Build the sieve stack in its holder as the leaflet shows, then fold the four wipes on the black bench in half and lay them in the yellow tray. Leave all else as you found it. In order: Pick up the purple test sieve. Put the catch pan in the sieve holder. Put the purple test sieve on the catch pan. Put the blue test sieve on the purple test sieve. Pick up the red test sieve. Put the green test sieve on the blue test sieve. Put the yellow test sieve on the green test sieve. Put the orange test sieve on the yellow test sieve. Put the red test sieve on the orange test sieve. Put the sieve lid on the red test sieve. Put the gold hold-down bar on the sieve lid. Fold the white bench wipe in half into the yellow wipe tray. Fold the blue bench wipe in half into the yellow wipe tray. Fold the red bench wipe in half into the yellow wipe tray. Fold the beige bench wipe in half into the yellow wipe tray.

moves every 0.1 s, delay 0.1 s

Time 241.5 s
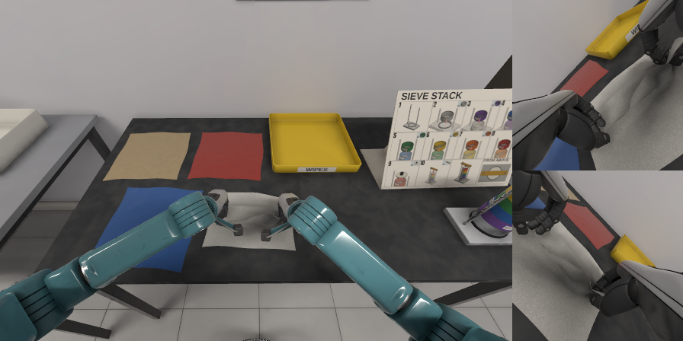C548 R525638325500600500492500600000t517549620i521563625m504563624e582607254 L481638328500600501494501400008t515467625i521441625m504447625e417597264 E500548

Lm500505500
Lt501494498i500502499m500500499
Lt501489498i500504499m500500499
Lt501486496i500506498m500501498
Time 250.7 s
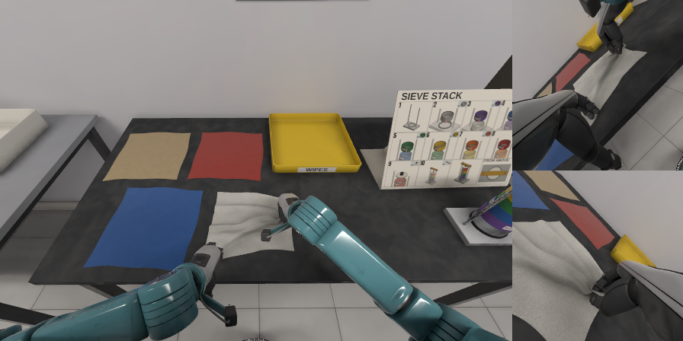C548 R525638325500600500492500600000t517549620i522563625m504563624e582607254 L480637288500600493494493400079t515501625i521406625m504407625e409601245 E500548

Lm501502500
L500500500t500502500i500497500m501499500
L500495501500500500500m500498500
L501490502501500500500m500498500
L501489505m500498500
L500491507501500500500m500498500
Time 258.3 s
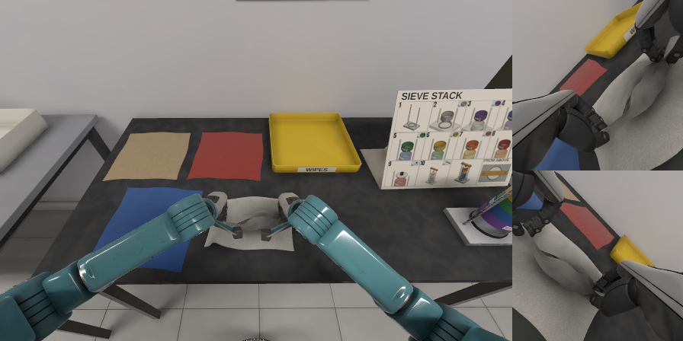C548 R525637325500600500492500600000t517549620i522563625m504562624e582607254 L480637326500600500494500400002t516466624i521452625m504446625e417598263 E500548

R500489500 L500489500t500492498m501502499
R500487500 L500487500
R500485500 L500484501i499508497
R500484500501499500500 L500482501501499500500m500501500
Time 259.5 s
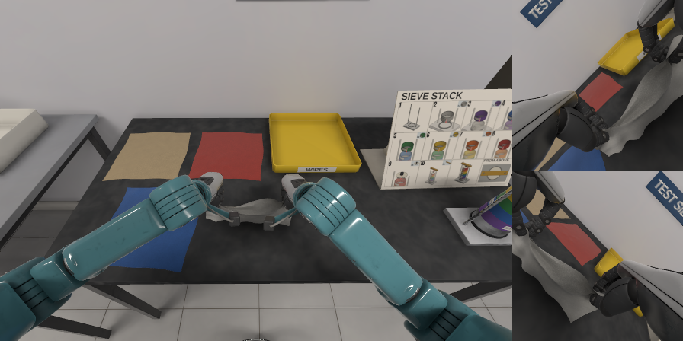C548 R525616325499599510492490599000t517549620i522563625m504562624e581605259 L480616327500600510495510401000t515465624i522451625m505449624e415594267 E500548

R500489500502500500500 L500489500502500500500
R500491500502500500500 L500491500502500500500
R500493500502501500500 L500493501
L500496501
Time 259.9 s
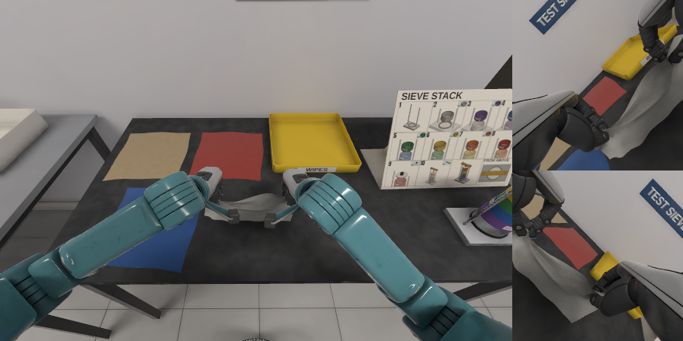C548 R525611325499599513492487599000t517549620i522563625m504562624e581604260 L480612327500599513495513401000t515465624i522452625m505450624e415593269 E500548

L500499500
hold
hold
hold
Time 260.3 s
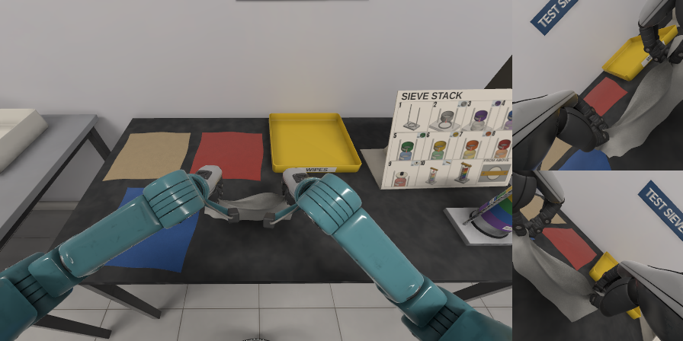C548 R525611325499599514493486599000t517549620i522563625m504562624e580604260 L480611327500599513495513401000t515465624i522452625m505450624e416593269 E500548

hold
hold
hold
hold
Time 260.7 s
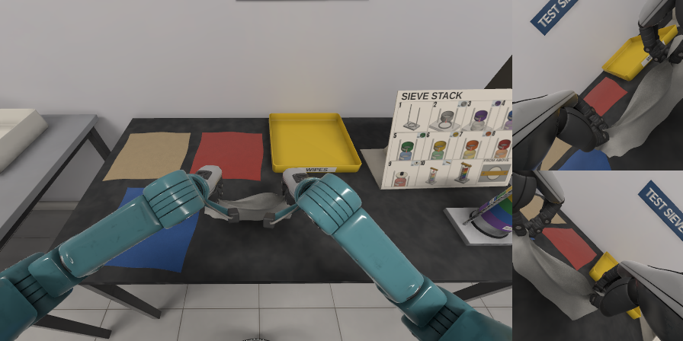C548 R525611325499599514492486599000t517549620i522563625m504562624e580604260 L480611327500599513495513401000t515465624i522452625m505450624e416593269 E500548

hold
hold
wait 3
B504497498
B514489494
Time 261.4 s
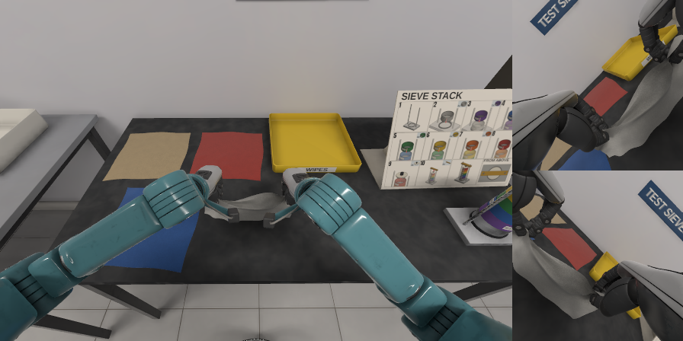C548 R525611325499599514492486599000t517549620i522563625m504562624e580604260 L480611327500599513495513401000t515465624i522452625m505450624e416593269 E500548

B525478489
L502501503500500500500 B534470485
B540466482
L500500500 B542465481
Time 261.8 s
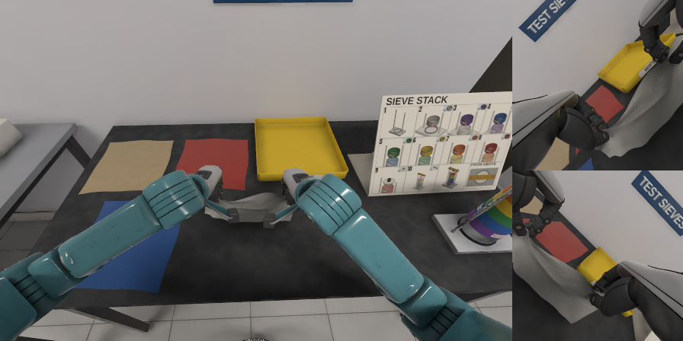C548 R525611325499599514493486599000t517549620i522563625m504562624e578604258 L480611327501599514495514401000t515465624i522452625m505450624e413593266 E500548

B539467483
B532472486
B522481490
B510491495
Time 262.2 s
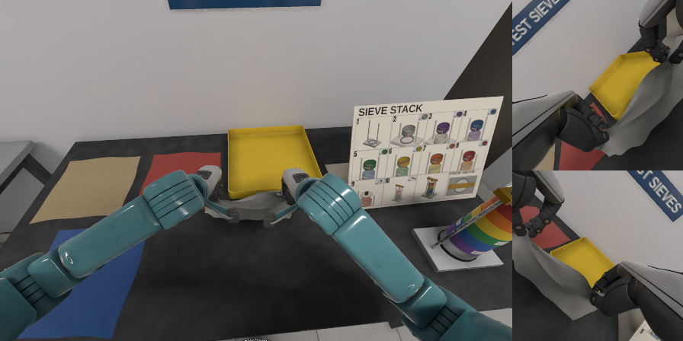C548 R525611325499599513492487599000t517549620i522563625m504563624e579604259 L480611327500599513495513401000t515465624i522452625m505450624e413593266 E500548

hold
hold
hold
hold
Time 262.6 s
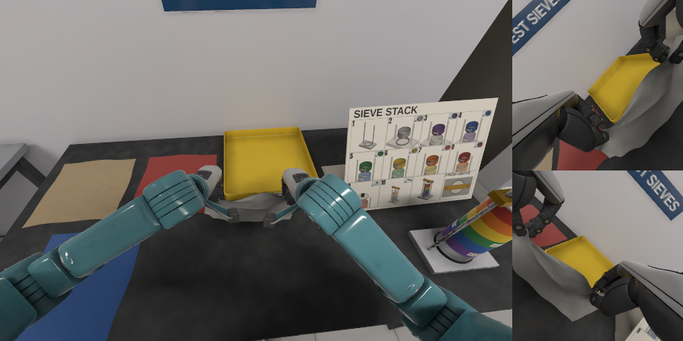C548 R525611325499599514492486599000t517549620i522563625m504563624e581604261 L480611327501599514495514401000t515465624i522452625m505450624e416593269 E500548

hold
hold
hold
R503496506501499500500 L503495505501499500500
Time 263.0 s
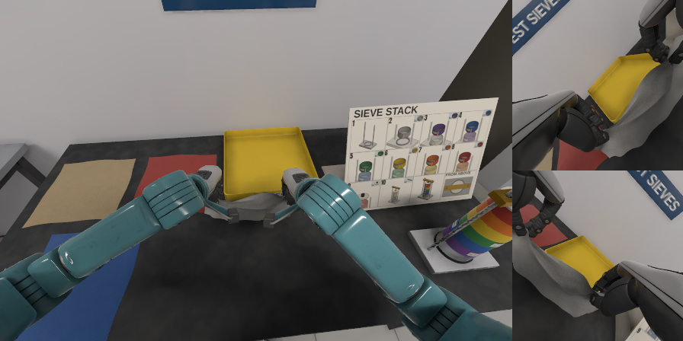C548 R525611325499599514492486599000t517549620i522563625m504563624e580604260 L480611327501599514495514401000t515465624i522452625m505450624e415593269 E500548

R506492512501498500500 L506490510502498500500
R508489517502498500500 L509488514502497500500
R508489519502497500500 L509487516502497500500
R507488521502497501500 L509486519503497500500
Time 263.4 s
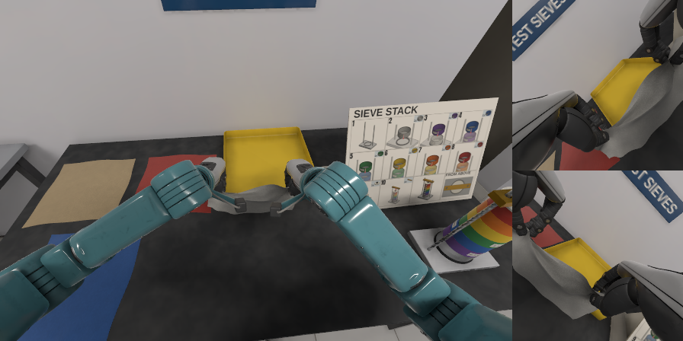C548 R528607331499599516490484598000t517549620i522563625m504563624e582603263 L483607332500599516498516401000t515465624i522452625m505450624e419592272 E500548

R508488524503497501500 L509487521503496500500
R509490528504496500500 L509490525503496500500
R510492532504496500500 L509493529504497500500
R510494536504497501500 L509496534504498500500
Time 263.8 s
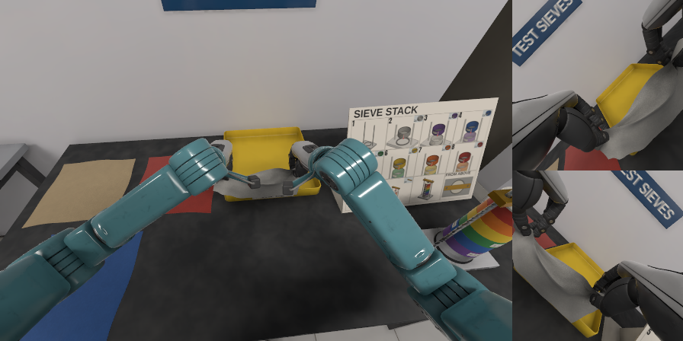C548 R531603342497598520485480597000t517549620i522563625m504563624e584599268 L487602342499598520503520402000t515465624i522452625m505450624e426590278 E500548

R509497539504499501500 L509498537504499500500e512489514
R508499542504500501500 L508499540504500500500
R507499543504500501500 L506499542504501500500
R505499543504500501500 L504499542505501499500
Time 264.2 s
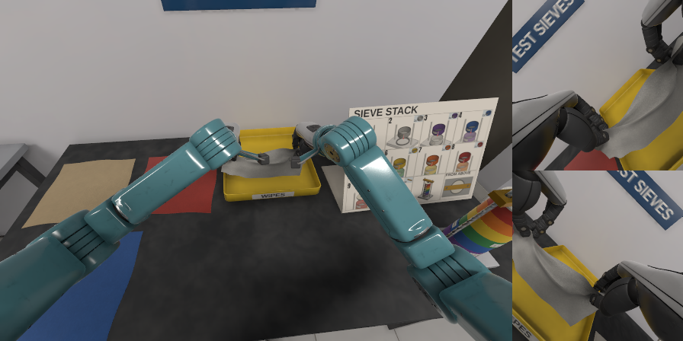C548 R535602357496597524483476596000t517549620i522563625m504563624e584594274 L490602356498597524504524403000t515465624i522452625m505450624e432585284 E500548

R504500542505500501500t502519490i499482493 L502500540505500499500
R502502539 L501503537504500500500
R501505535503500500500 L501506534503500500500
R499508531503500500500m501492496 L500509530503500500500
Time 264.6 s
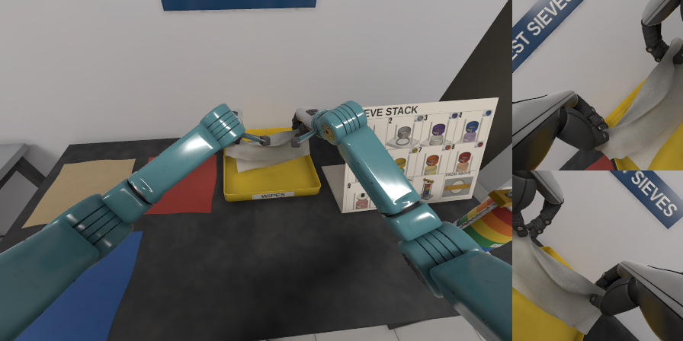C548 R536602377495596529483471594000t517549620i522563625m504563625e580589282 L491602376498595530504530405000t515465624i522451625m505450624e439581289 E500548

R499511527503500500500 L499511526
R499511524503500501500 L499511522502500500500
R499511521 L499511520502500500500
R498511518502500500500 L499510518502500499500
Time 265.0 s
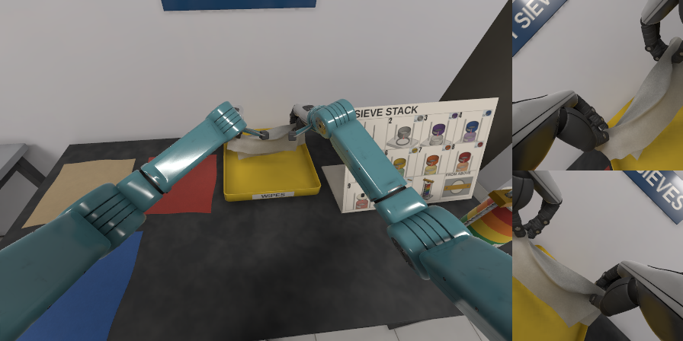C548 R536606389494595532483467593000t518550620i522563625m505563624e576584287 L491607386498595532504532405000t515465624i522451625m505450624e444577292 E500548

R498510515 L499509515502500499500
R499506509 L499505508
R500501503501500500500
L500500500
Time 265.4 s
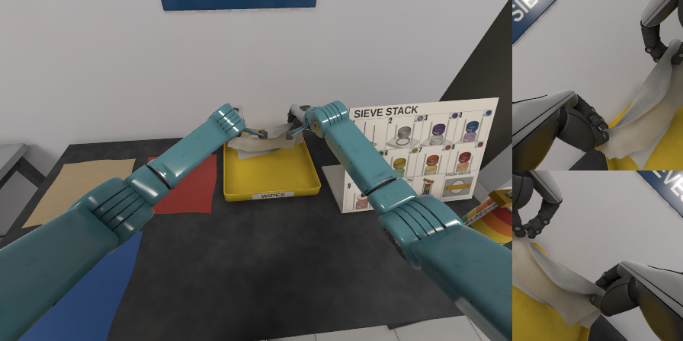C548 R536609394494594533483466593000t518550620i522563625m505563624e572581290 L490609392499594534504534406000t515465624i522451625m505450624e448575293 E500548

hold
hold
hold
hold
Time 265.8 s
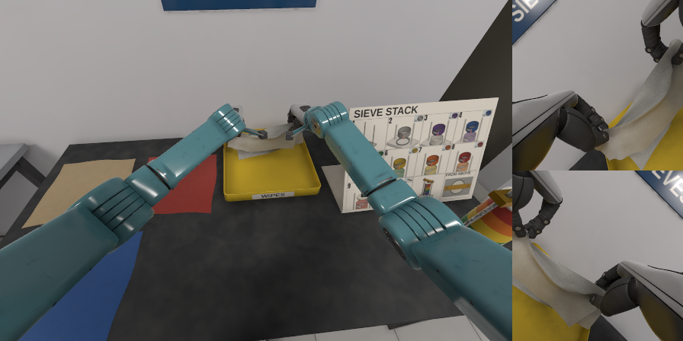C548 R536609394494594534483466592000t518550620i522563625m505563624e572581289 L490610392499594534504534406000t515465624i522451625m505450624e448575293 E500548

hold
hold
hold
hold
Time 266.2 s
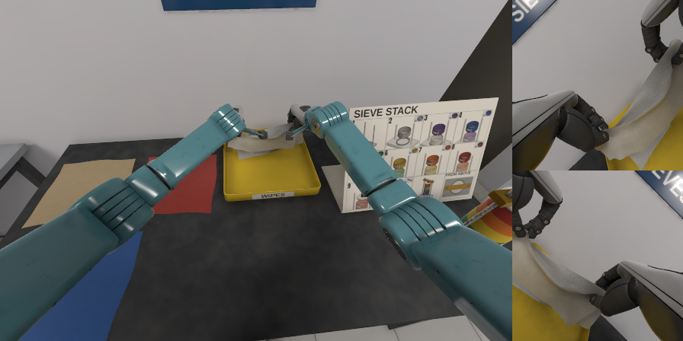C548 R536609394494594534483466592000t518550620i522563625m505563624e572581289 L490610392499594534504534406000t515465624i522451625m505450624e448575293 E500548

hold
R500504500 L501504500
R501507500 L501508499
R501509499 L501510498
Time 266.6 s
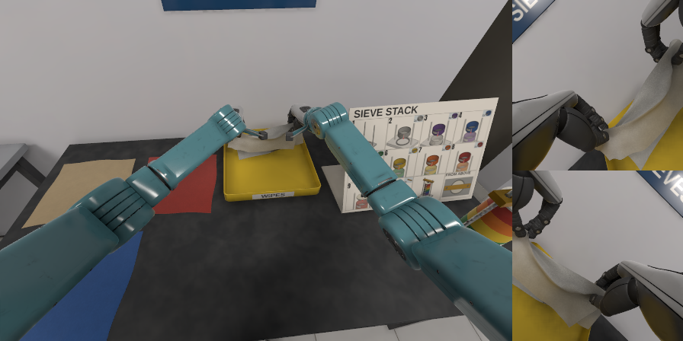C548 R536611394494594534483466592000t518550620i522563625m505563624e572581289 L490611392499594534504534406000t515465624i522451625m505450624e449575293 E500548

R501510499 L501510498
R501511498 L502512496e499502498
R501512497 L502513495e498504498
R502513496 L501514493
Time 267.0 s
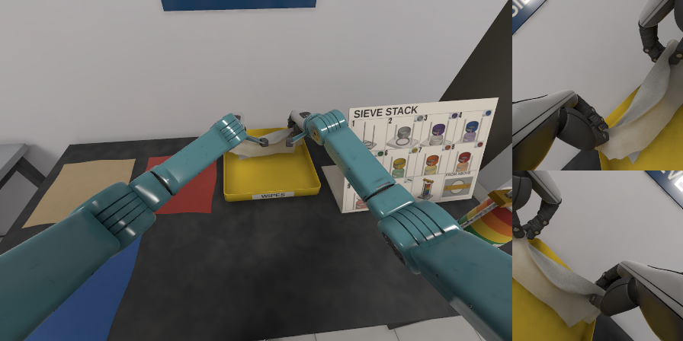C548 R536615393494594534483466592000t518550620i522563625m505563624e572583288 L491616390499594534504534406000t515465624i522451625m505450624e449576292 E500548

R502514494 L502514491
R502513491501500500500 L502513488501500501500
R502514488 L502514485
R502514486501500501500 L503514483501500500500
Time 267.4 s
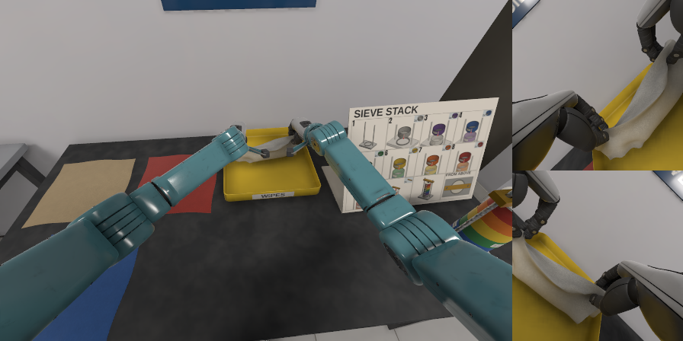C548 R537621390494594534483465592000t518550620i522563625m505563624e573586285 L492621386498594535504535406000t515465624i522451625m505450624e448580290 E500548

R502514485e509513486 L503514482
R502514484501500500500e509512486 L502514481501500500500
R502513485 L502513482
R501512486501500500500 L501512483501500500500
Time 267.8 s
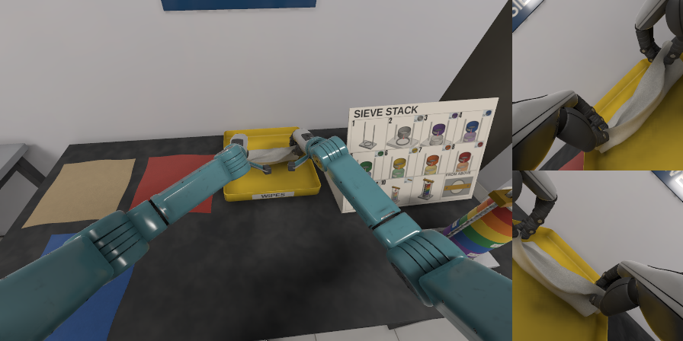C548 R538626385494593535484464592000t518550620i522563625m505563624e576592280 L493627379498593536504536407000t515465624i522451625m505450624e445587285 E500548

R502511487 L501510485
R502510488 L502509486
R501508489 L502508487
R500507490501500500500 L501506488
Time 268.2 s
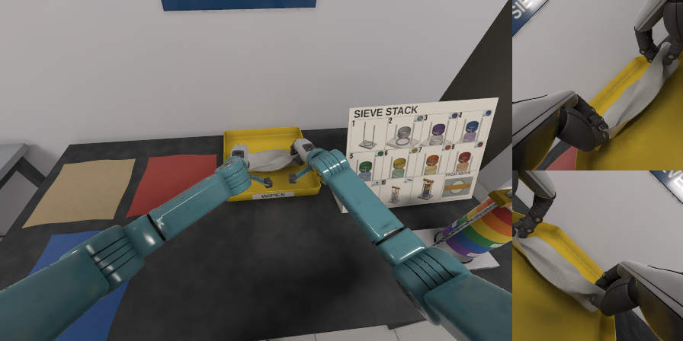C548 R539631378494593536484463591000t518550620i522563625m505563624e578596274 L494632372498593537504537407000t515465624i522451625m505450624e443591280 E500548

R501506491 L501505490501500500500
R501504492 L501504491
R501504493 L501504492
hold
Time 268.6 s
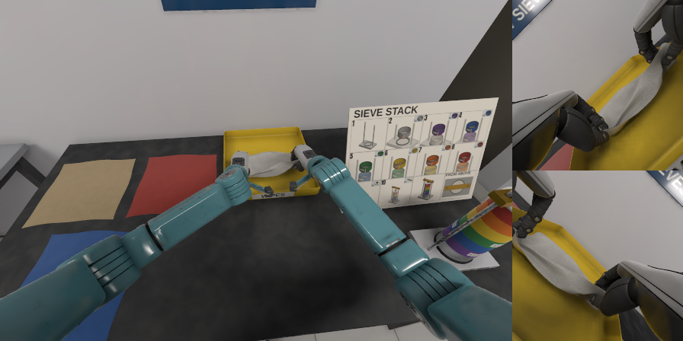C548 R539633375494593537484462591000t518550620i522563625m505563624e579599270 L494634367498593538504538408000t515465624i522451625m505450624e441594277 E500548

L500501499
hold
R500500500
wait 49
R500499500 L500499500
R500494500 L500494501
R500488501 L500488502
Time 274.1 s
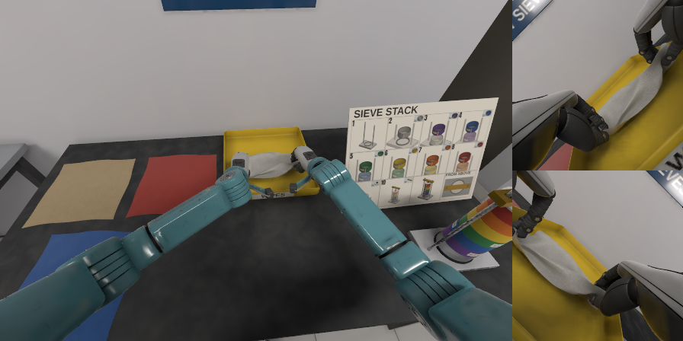C548 R539634374494593537484462591000t518550620i522563625m505563624e579599269 L494634367498593538504538407000t515465624i522451625m505450624e441595277 E500548

R500483502 L499483503e496493507
R500481503 L499480505
R499478504 L499478507
R499475506 L500475509
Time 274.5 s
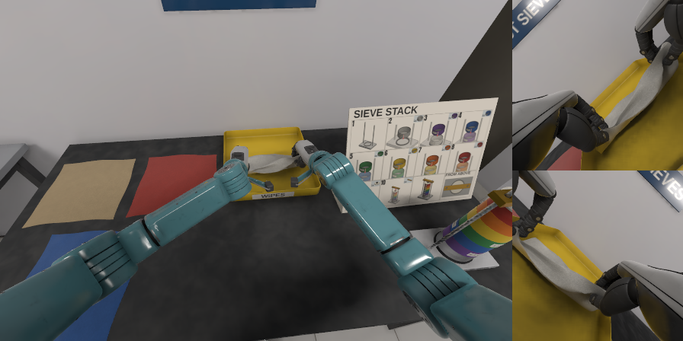C548 R539627375494593537484462591000t518550620i522563625m505563624e580598271 L494627368498593538504538408000t515465624i522451625m505450624e440592279 E500548

R499470509 L499470512
R499467512 L499466514
R498467515 L499467517
R498470518 L498470520
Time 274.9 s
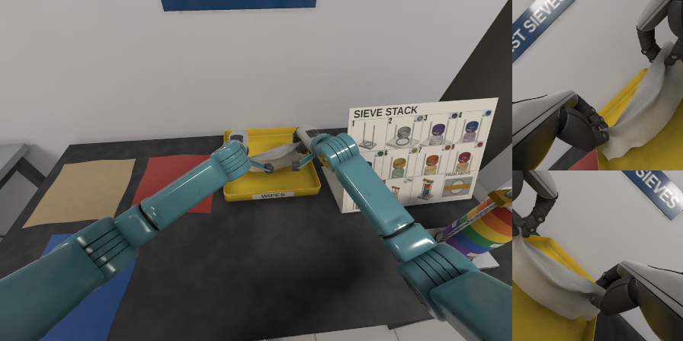C548 R539615378494593537484462591000t518550620i522563625m505563624e580594276 L494615373498593538504538407000t515465624i522451625m505450624e440588284 E500548

R498478520 L497479523
R498486522501500501500 L497486525501500500500e506482514
R497492524 L498492526
R497494525502500500500 L498494526502500500500
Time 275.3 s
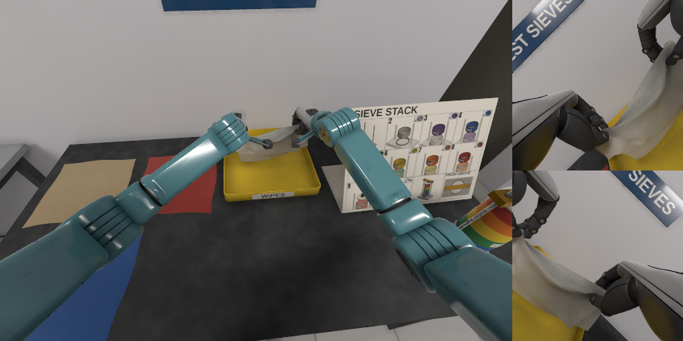C548 R538605387493592537484462591000t518550620i522563625m505563624e577587284 L492605382498593538504538408000t515465624i522451625m505450624e443580290 E500548

R498496523 L498496524
R498497521 L497497522502500500500
R498498519501500500500 L498498520
R498499517502500500500 L498499517
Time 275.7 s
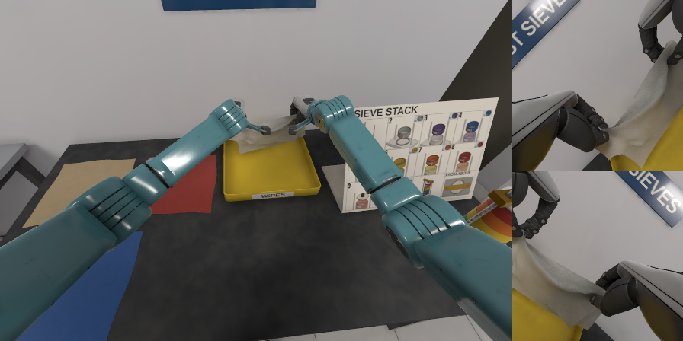C548 R536603397493592539484461590000t518550620i522563625m505563624e572579291 L491603393498592540504540408000t515465624i522451625m505450624e448574294 E500548

R499500510 L499499510
hold
hold
hold
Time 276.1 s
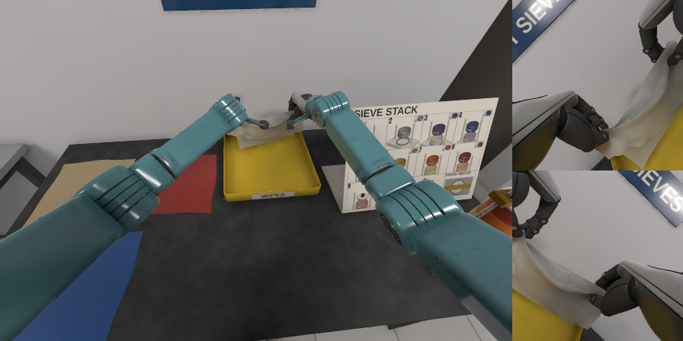C548 R536603402493591540484459590000t518550620i522563625m505563624e569576293 L491603398498592540504540408000t515465624i522451625m505450624e451570295 E500548

hold
hold
hold
hold
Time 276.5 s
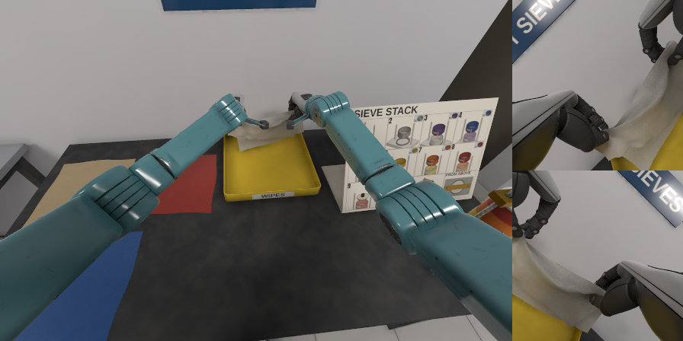C548 R536603402493591540484459590000t518550620i522563625m505563624e569576293 L491603398498592540504540409000t515465624i522451625m505450624e451570295 E500548

hold
hold
hold
hold
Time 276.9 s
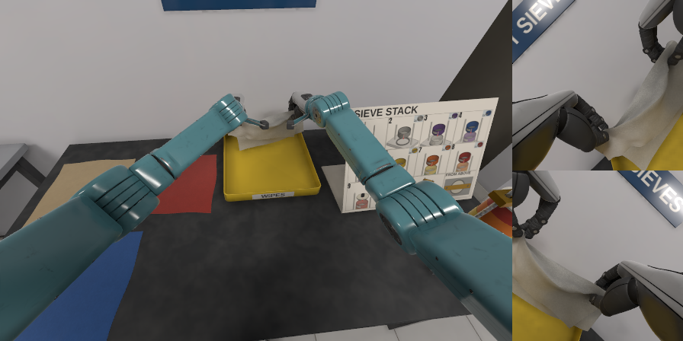C548 R536603402493591540484459590000t518550620i522563625m505563624e569576293 L491603398498592540504540409000t515465624i522451625m505450624e451570295 E500548

hold
hold
hold
R500504500 L500505500
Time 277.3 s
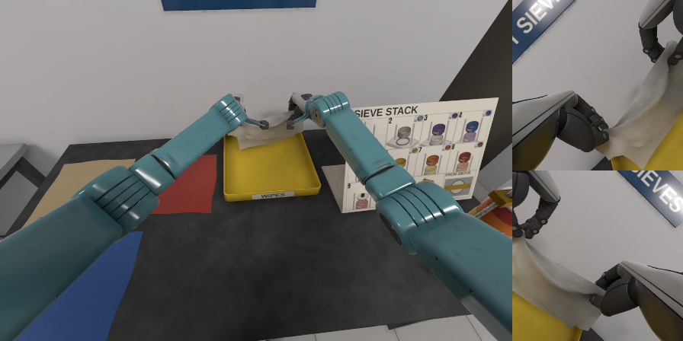C548 R536603402493591540484459590000t518550620i522563625m505563624e569576293 L491603398498592540504540409000t515465624i522451625m505450624e451570295 E500548

R500509499 L500510499
R500511497 L500512496
R500510494 L500510493501501500500
R501509491 L501509489
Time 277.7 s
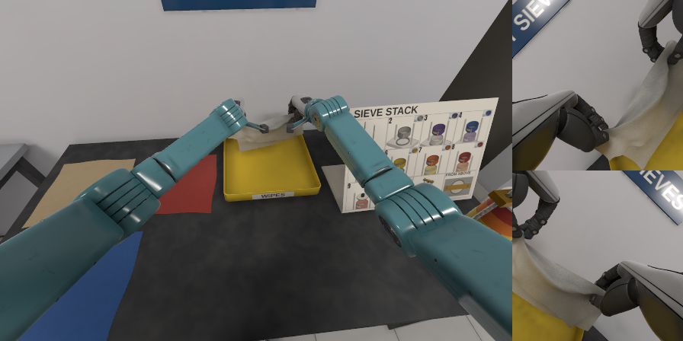C548 R536606401493591540484459590000t518550620i522563625m505563624e569577292 L491606397498592540504540409000t515465624i522451625m505450624e451572294 E500548

R501509489 L502509487500500500500
R502509488 L501510486
R502510487 L501511486
R501511488499500500500 L501512487499500500500
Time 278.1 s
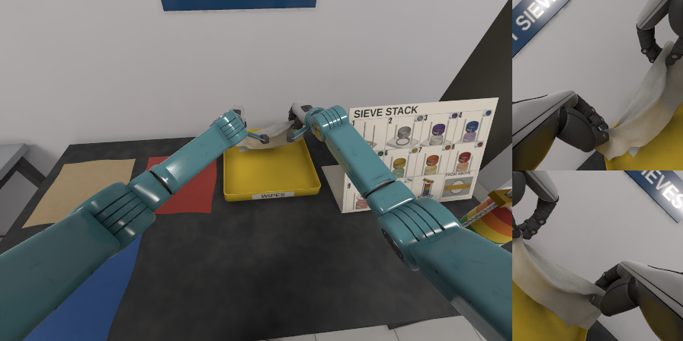C548 R537610397493591540484459590000t518550620i522563625m505563624e571582289 L491610392498591541504541409000t515465624i522451625m505450624e448577292 E500548

R501512489e507508493 L502512488
R501513489498500500500 L502513488499500500500
R501513489 L501514487498500500500
R501514488 L501513486e493508494
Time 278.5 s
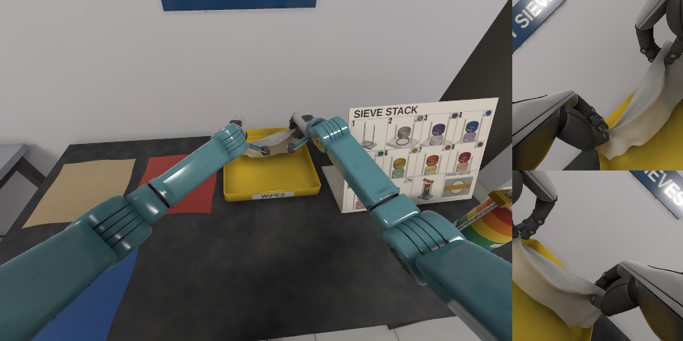C548 R537615392493592539484460590000t518550620i522563625m505563624e574586285 L492616386498592540504540408000t515465624i522451625m505450624e446582288 E500548

R501513488499500500500 L502514486499500500500
R501514487498500500500 L501514485498500500500
R501513487498500500500 L501513485
R501512488498500500500 L502512485498500500500
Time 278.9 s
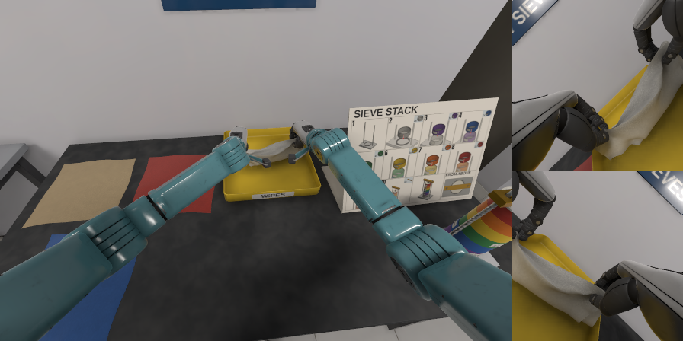C548 R538621386493593537484462591000t518550620i522563625m505563624e576591281 L493622380498593538504538407000t515465624i522451625m505450624e444586285 E500548

R502512488498500499500 L502511485497500500500
R502511487498500499500 L501511485
R501511487498500500500 L501510486498500500500
R501510488498500500500 L501509486498500500500
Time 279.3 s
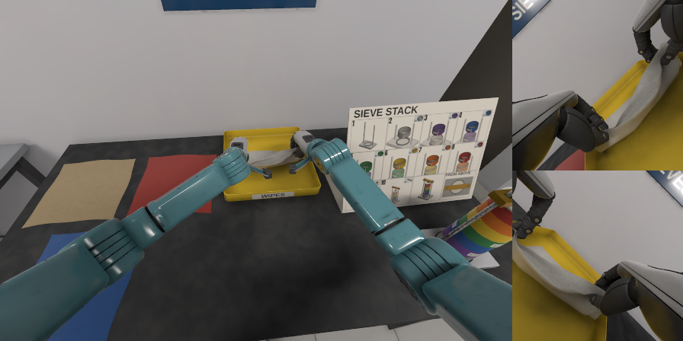C548 R538626381494594535483465592000t518550620i522563625m505563624e578594276 L493626373499594535504535406000t515465624i522451625m505450624e442590282 E500548

R501509488498500500500 L502508486498500500500
R501508488497500500500 L502508486497500500500
R501507489497500499500 L502507487497500500500
R501507490497500499500t501519490 L501506488498500500500
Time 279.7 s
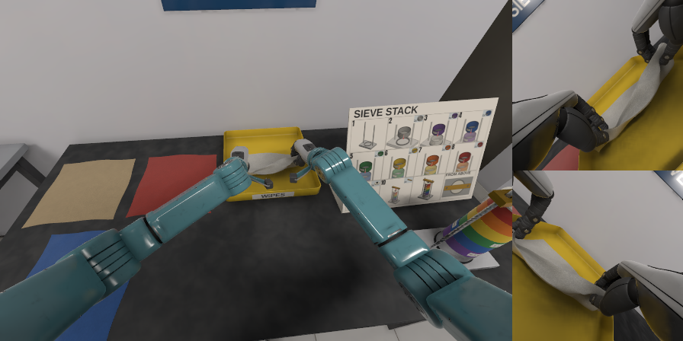C548 R539630375494595532483468593000t518550620i522563625m505563624e579597273 L494630367499595532504532405000t515465624i522451625m505450624e441593279 E500548

R501506489 L501507488498500500500
R501505490498500500500 L501505489498500500500e496502497
R501505491498500500500m500492497 L501505489498500500500
R501503494498500500500i498482493
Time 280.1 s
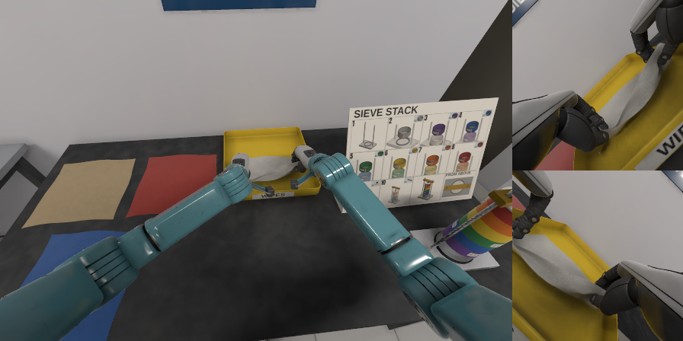C548 R539632371495596528483471594000t518550620i522563625m505562624e580599270 L495633362499596529504529404000t515465624i522451625m505450624e440594277 E500548

L501501497499500500500
R500500500
L500500500
hold
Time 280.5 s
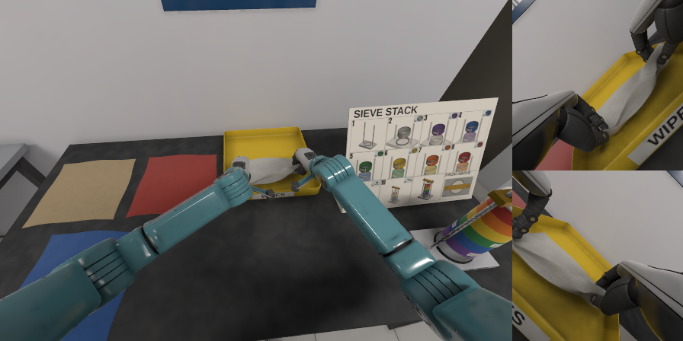C548 R539633369495596527483473595000t517550620i521563625m505562624e581599269 L495633360499596527504528404000t515465624i522451625m505450624e439595276 E500548

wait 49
Rt502517491i499483493m500493497 Lt501492498i498507497m500499500
Rt500502498i499492497m500499499 Lt500499499i499498500m500492501
Rt498480504i499505500m500508501 Lt500508501i500485502m500483502
Rt498470504i500511501m500512501 Lt500513501i500479501m500486501
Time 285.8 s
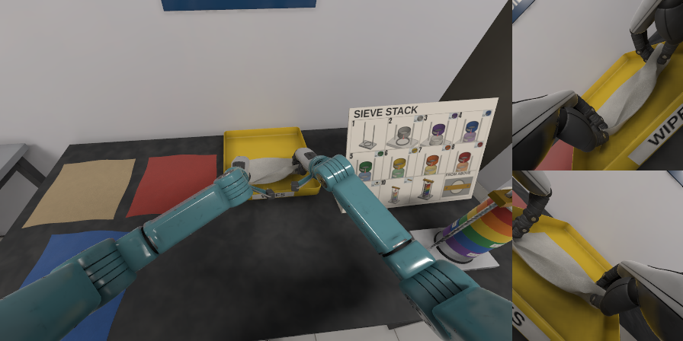C548 R539633369495596527483473595000t517549620i521563625m505563624e581599269 L495633360499596528504528404002t515464623i521450625m504445625e439595276 E500548

Rt499470503i500513501m499511501 Lt500513501i500481500m500487500
Rt500483501 Lt500507500
Rt500494500i500502500m500502500
Lt500501500
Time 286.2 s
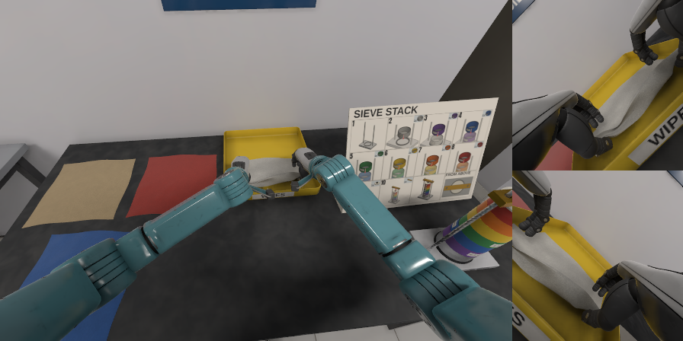C548 R539633369495596527483473595040t515519624i521574625m504574625e581599269 L495633360499596528504528404032t515477624i521430626m504430625e439595276 E500548

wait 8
R500500499 L500499500
R500497496498500499500 L501497497498500500500
R501495493496500499500 L501494495496500500500
R501493492496500499500 L501492494495500500500
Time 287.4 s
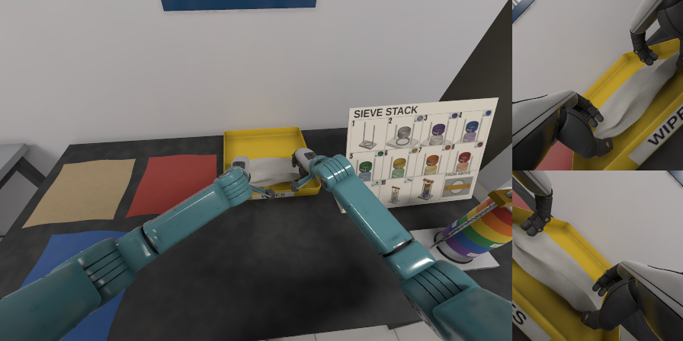C548 R539633368495597526483474595041t515519624i521574625m504575625e581599269 L495633359499596526504526404034t515478624i521429625m504429625e439595276 E500548

R501491492496500499500 L500491493495500500500
R501489491495500499500 L501489493495500499500
R501487490495500499500 L501487493495500500500
R501485489495500499500 L501485492495500500500
